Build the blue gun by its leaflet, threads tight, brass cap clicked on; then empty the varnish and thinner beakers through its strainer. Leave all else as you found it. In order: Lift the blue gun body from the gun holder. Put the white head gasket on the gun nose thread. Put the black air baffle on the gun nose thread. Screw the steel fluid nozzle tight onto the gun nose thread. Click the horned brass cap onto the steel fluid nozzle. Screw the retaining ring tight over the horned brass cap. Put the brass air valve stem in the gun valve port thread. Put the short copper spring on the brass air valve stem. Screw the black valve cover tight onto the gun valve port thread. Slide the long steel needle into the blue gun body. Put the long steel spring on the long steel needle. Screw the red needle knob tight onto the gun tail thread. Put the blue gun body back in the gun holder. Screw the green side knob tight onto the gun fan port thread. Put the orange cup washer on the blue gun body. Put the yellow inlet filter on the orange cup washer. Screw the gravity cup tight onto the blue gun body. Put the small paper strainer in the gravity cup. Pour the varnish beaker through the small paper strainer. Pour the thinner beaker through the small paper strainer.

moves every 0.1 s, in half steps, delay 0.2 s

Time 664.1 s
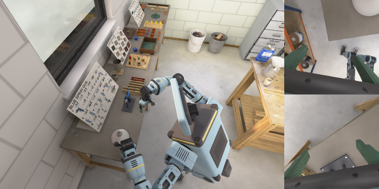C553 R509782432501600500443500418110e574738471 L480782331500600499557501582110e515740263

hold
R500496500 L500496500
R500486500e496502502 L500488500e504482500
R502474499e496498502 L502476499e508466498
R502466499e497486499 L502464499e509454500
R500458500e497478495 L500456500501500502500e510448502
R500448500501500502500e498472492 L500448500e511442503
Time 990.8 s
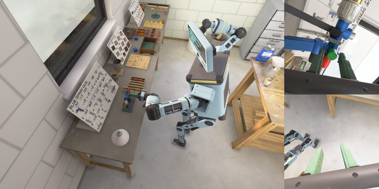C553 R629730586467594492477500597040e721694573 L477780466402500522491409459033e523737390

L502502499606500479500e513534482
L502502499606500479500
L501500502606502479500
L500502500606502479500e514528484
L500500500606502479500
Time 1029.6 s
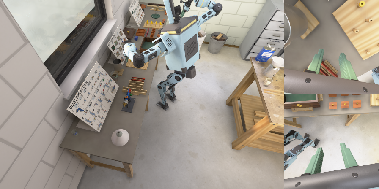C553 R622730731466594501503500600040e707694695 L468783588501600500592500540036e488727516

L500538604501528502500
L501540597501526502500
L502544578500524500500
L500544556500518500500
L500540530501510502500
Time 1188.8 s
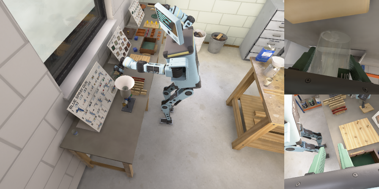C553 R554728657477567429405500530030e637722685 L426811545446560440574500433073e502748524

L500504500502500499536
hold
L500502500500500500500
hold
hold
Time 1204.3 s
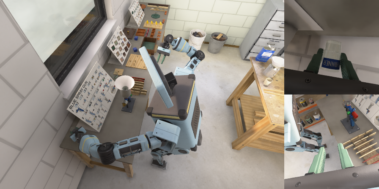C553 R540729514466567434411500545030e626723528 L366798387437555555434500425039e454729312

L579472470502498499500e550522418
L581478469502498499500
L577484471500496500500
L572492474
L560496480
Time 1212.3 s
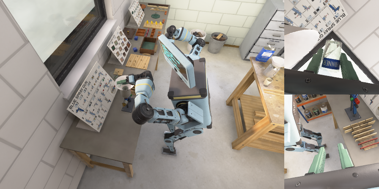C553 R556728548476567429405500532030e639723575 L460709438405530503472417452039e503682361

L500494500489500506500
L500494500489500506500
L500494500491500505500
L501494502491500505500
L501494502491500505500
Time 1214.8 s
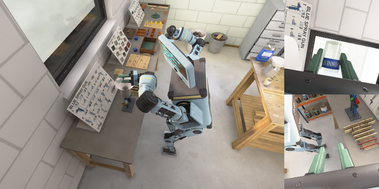C553 R556728548476567429405500532030e639723575 L461700440400496495504400506039e509671372

L504486507478500514500
L505488504478500514500
L505490504477500512500
L503490505479500511500
L503494505484500508500
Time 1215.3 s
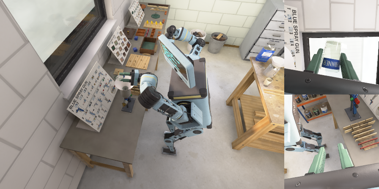C553 R556728548476567429405500532030e639723575 L462697442401484497515404526039e512667376

L502496504488500506500
L501496502494500505500
hold
L500500500500500500500
hold
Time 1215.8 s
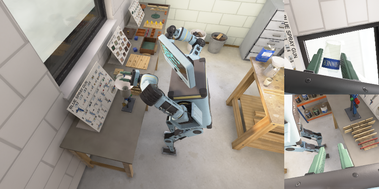C553 R556728548476567429405500532030e639723575 L463695443403477499522409536039e514666378

hold
hold
hold
hold
L500502500502500499500
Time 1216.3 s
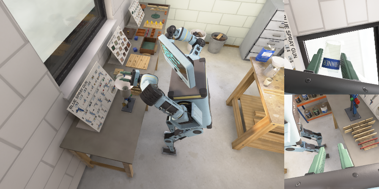C553 R556728548476567429405500532030e639723575 L463695443403477499521409536039e514666378

L498506496512500494500
L496510493524500485500
L495514491529500483500
L494516492531500482500
L494516492532500483500
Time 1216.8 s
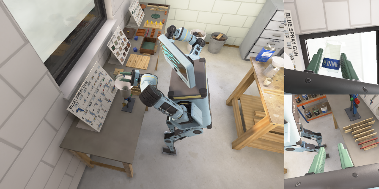C553 R556728548476567429405500532030e639723575 L462697442401484497514404525039e512668375

L496518493530500484500
L496518493529502483500
L496516493529502483500
L496514493529500483500
L495516494531500482500
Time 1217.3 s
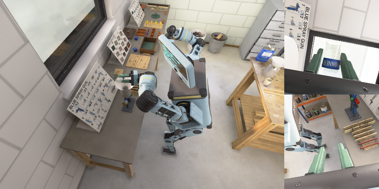C553 R556729548476567429405500532030e639723575 L461701440400502495498400496039e507674370

L495518496532500483500
L497518495530500484500
L497518495529500483500
L498520496529502483500e494518476
L498522496531500482500
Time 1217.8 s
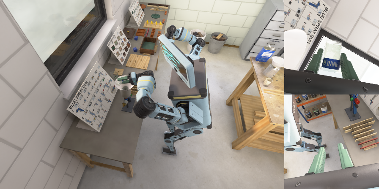C553 R556728548476567429405500532030e639723575 L460706438402520498482407468039e504680364

L499520498532500483500
L496518497530500484500
L495516496529502483500
L496508493529502483500
L495504491531500482500
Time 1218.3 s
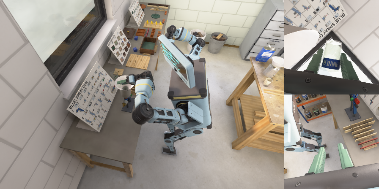C553 R556728548476567429405500532030e639723575 L460711437407535506468424444039e502686356

L494502489532500483500
L493502490530500484500
L492502489529500483500
L494502488531500482500
L494502488532502483500
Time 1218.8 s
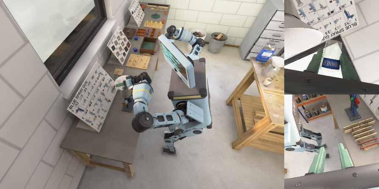C553 R556728548476567429405500532030e639723575 L458712435413547518457450425039e502692347

L493504486530502484500
L490508485529500483500
L491512487531500482500
L491516487531500482500e515524460
L492516484528500485500e516524465
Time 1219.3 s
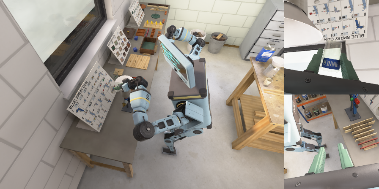C553 R556728548476567429405500532030e639723575 L456714431423554535451485414039e505701336

L494510489518500491500
hold
hold
L501500502
L500502496
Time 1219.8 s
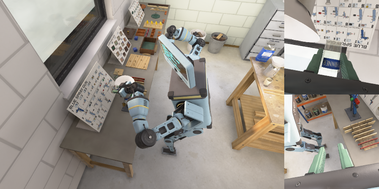C553 R556729548476567429405500532030e639723575 L454716429427554542450500413039e507704331

L490516476
L478534453500502500500
L471556441
L470576439500502500500
L473588444500502500500
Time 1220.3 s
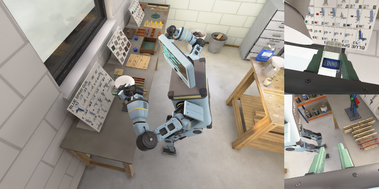C553 R556728548476567429405500532030e639723575 L451723420428554542449500414039e511710324

L477594447500502500500
L479596450500502500500
L478596453500502500500
L479598455
L480598456500502500500e524526481
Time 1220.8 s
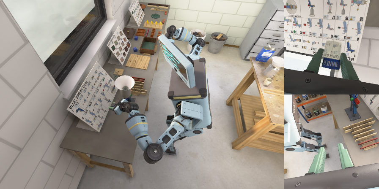C553 R556728548476567429405500532030e639723575 L444748406429554544447500415039e520723314

L481598458e519522485
L481598458500502500500
L481600460500502500500
L481598460
L484588465500502500500
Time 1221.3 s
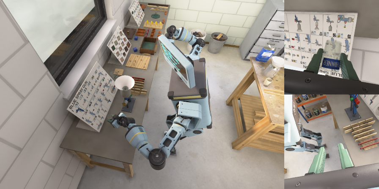C553 R556728548476567429405500532030e639723575 L439776395430554546446500416039e524730310

L488572472
L493550481
L496530488
L497512495
hold
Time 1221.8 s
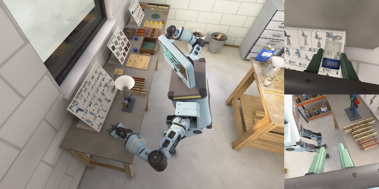C553 R556728548476567429405500532030e639723575 L436792389430555546445500417039e525736310

L500500500
hold
hold
B501503499
B504508496
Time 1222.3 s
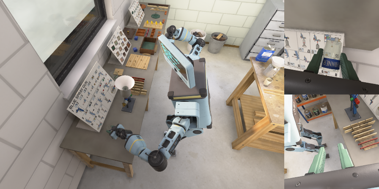C553 R556728548476567429405500532030e639723575 L436793388430555546445500417039e525736311

B506514494
B509520492
B511524490
B513528487
B514531486
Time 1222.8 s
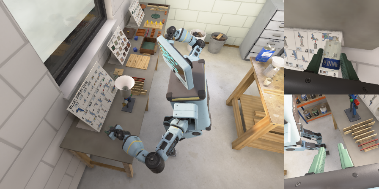C553 R554729543475567430406500533030e637723566 L431793386431555548443500418039e516736305

B515534486
B515535485
B516535484
B516535485
B515533486
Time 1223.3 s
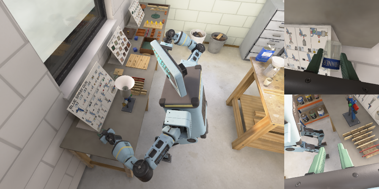C553 R548728530471567431408500539030e632723548 L417793379434555551439500421039e497736294

B514531486
B512528487
B510524490
B508518492
B506513494
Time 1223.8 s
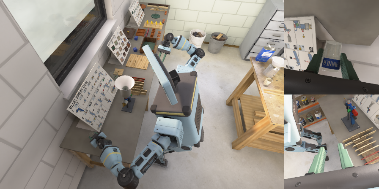C553 R541728516467567433410500544030e627723532 L401793373437555555434500424039e479736285

B504508496
hold
hold
hold
hold
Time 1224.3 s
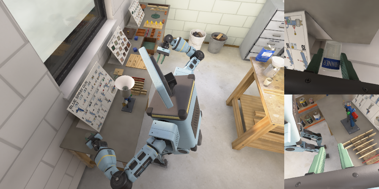C553 R539728514467567434411500545030e625723528 L398793373438555556434500425039e475736283

hold
L472504510
L444506522
L420508533
L406512536
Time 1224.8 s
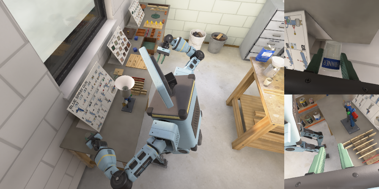C553 R540728514466567434411500545030e625723528 L394794374438554556433500425039e471736287

L402516537
L405518538
L417522532
L427524524499500503500
L443528516e469486600
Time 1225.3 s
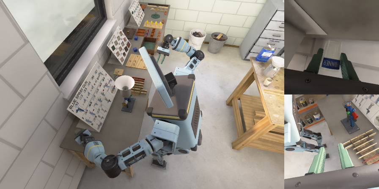C553 R540728514467567434411500545030e625723528 L370799384438555556433501426039e455731312

L469532509e487520557
L492544502e497536524
L499538498
L499528498
L500518500
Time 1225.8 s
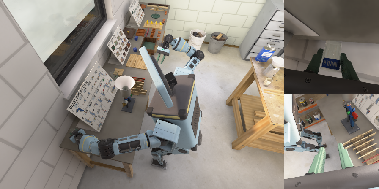C553 R540729514467567434411500545030e625723528 L360809387438555556433500426039e450734327

L500514500
L500510500
L500510500
L500510500
L500508500
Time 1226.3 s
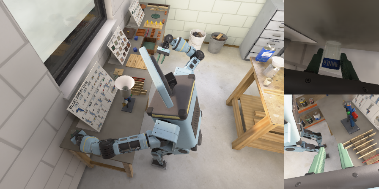C553 R540728514466567434411500545030e625723528 L360813387438555556433500426039e450737329

L500504500
L500504500500500500500
hold
hold
L502504499500500500520
